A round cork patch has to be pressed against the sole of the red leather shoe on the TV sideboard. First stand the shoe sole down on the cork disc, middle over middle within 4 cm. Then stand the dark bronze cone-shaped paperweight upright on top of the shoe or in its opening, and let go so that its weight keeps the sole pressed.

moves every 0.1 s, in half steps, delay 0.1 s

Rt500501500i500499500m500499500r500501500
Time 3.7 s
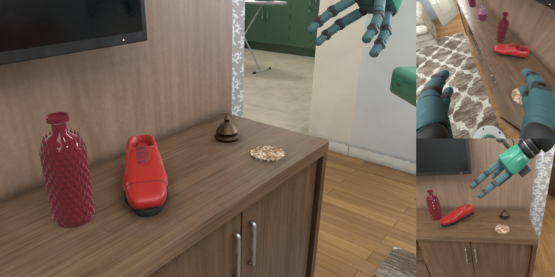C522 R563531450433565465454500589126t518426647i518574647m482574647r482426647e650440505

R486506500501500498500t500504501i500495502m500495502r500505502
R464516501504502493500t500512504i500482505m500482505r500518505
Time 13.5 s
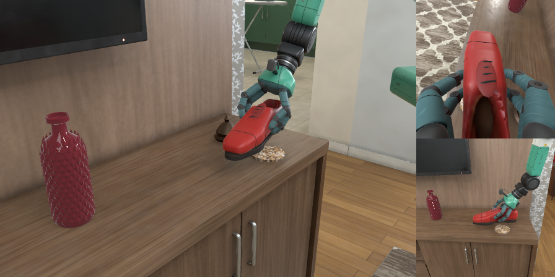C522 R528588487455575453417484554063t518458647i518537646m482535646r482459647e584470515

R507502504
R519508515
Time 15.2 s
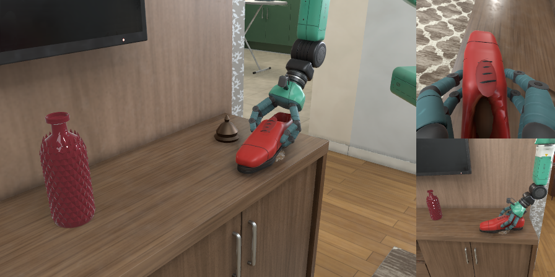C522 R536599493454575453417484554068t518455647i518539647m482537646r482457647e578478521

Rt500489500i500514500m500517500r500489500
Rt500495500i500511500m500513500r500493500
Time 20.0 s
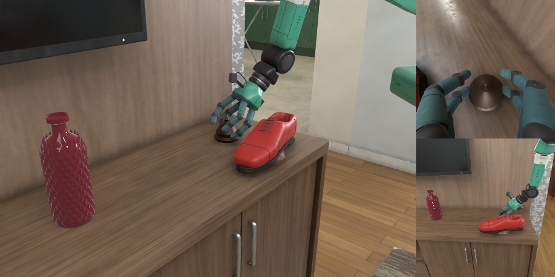C522 R508604519437572470457500590051t518466647i518533646m482538647r482463647e573488531

Rt500516496i500481495m500477495r500524494
Rt500522493i500470490m500465490r500536489
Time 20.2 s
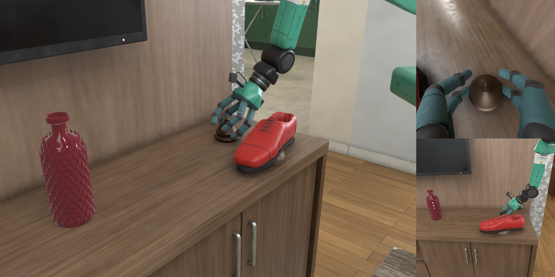C522 R508604519437572470457500590044t518470646i518530646m482537646r482463647e573488531

Rt500495501i500506501m500495500r500504500
Rm500494500r500504500
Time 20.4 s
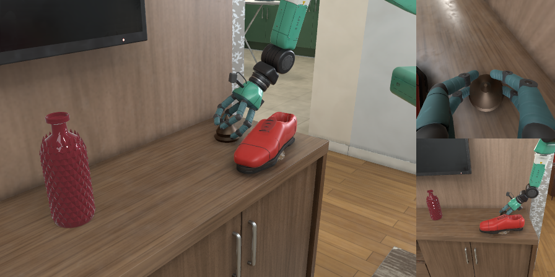C522 R508604519437572470457500590011t518484642i518512641m482536646r482465646e573488531

Rr500505500
Rm500492500r500507500
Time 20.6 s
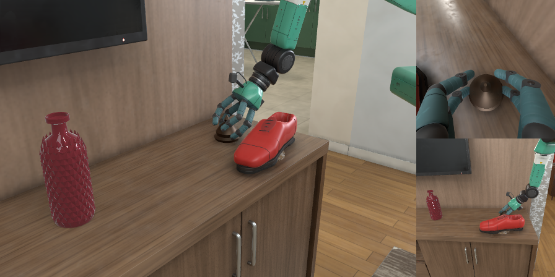C522 R508604519437572470457500590040t518471646i518527646m482537647r482463647e573488531

Rm500491500r500508500
Rm500490499r500509499
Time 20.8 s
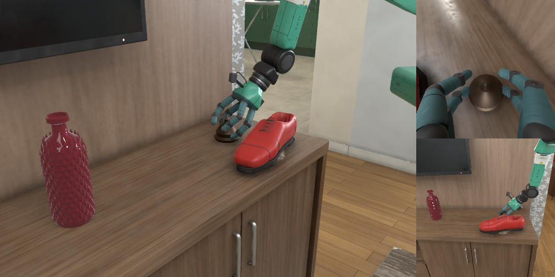C522 R508604519437572470457500590047t518468646i518532646m482537647r482463647e573488531

R500496500m500489499r500510499
R503478499r500511498
R506456499500498500500m500488498r500512498
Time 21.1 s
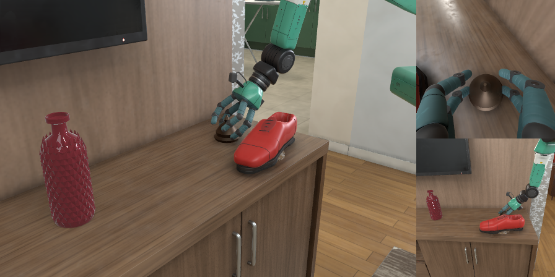C522 R508603519437572470457500590048t518468646i518532646m482536647r482463647e573488531

R508426498500496500500m500487498r500513498
R511404498500496500500m500486498r500514498
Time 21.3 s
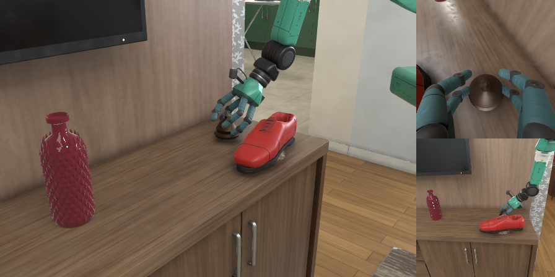C522 R508599519437572470456500590048t518468646i518532646m482536647r482463647e575484530

R517392496500494500500m500485497r500515497
R523390494500490500500r500516497
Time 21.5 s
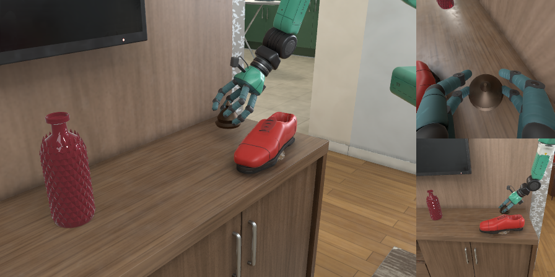C522 R509590519438572469455500589048t518468646i518532646m482536647r482463647e580477529

R538406489500482500500m500484497
R555430485500474500500m500483497r500517497
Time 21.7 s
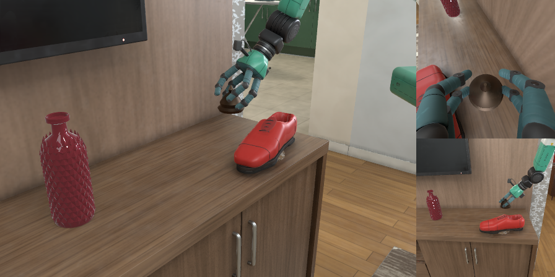C522 R511579518439572467452500588048t518468646i518532646m482536647r482464647e587469528

R573468478500472500500m500483496r500518496
R582500476500474500500m500482496r500519496
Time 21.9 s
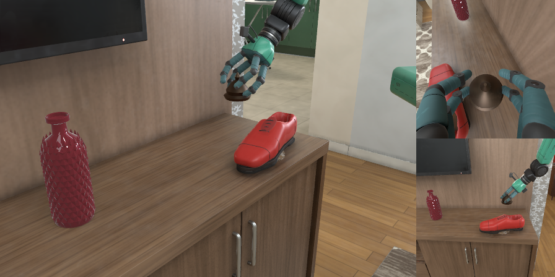C522 R517571516442572462445499584048t518468646i518532646m482536647r482464647e593463527

R569518478498484499500m500481496
R547518485498492499500m500480496r500520496
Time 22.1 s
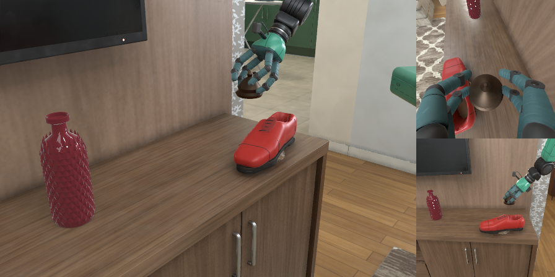C522 R525570513445572457438499578048t518468646i518532646m482536647r482464647e597461528

R524510492m500480495r500521495
Rm500479495
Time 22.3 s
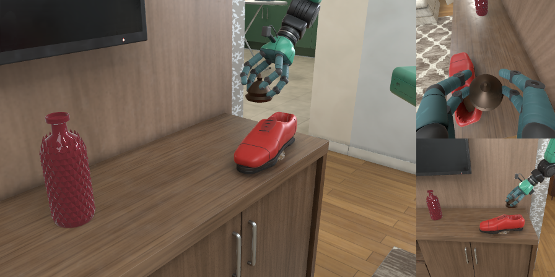C522 R531572512447572455435500576048t518468646i518532646m482536647r482464647e597460528

Rm500478495r500522495
R500500500r500523494
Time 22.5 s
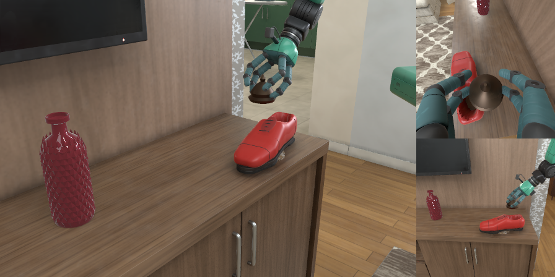C522 R532573511447572455435500576048t518468646i518532646m482536647r482464647e597460528

Rm500477494
R511502498m500476494r500524494
R526504493r500525494
